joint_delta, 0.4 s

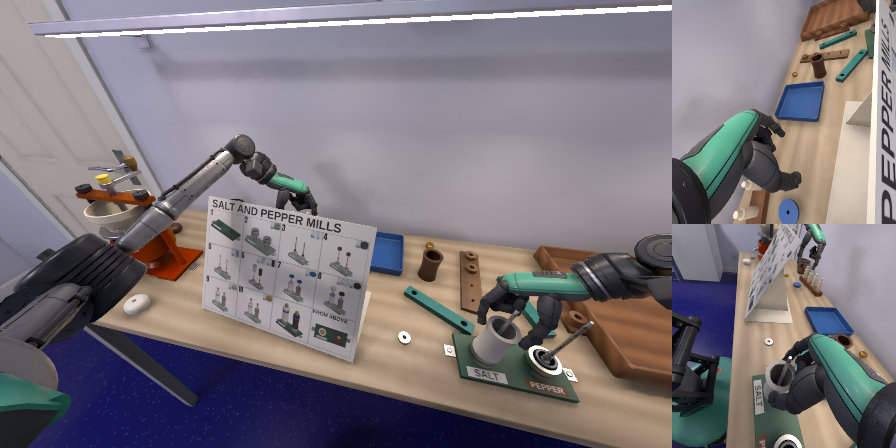R joints 97 77 -105 108 129 -59 -36, 385 -218 115, -37 20 -91, 50 87 -1, 32, tips 15 14 124, 15 78 126, 7 45 63, -10 43 56, -22 42 51. L joints 66 42 -43 70 90 -81 -34, 581 231 152, -15 -10 -98, -59 81 0, 41, tips 15 -8 124, 15 -85 126, 6 -43 74, -10 -40 66, -22 -39 59. Torso joints 289. Base. Camera 122 20 509, 77 19 -60, 22 -98 -2

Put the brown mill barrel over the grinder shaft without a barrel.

R501499502497501497500507t500495500i500506500m500499510r500498506l501498507 L500500500500500500500501t500500500i500500500m500500500r500500500l500500500 B500500500
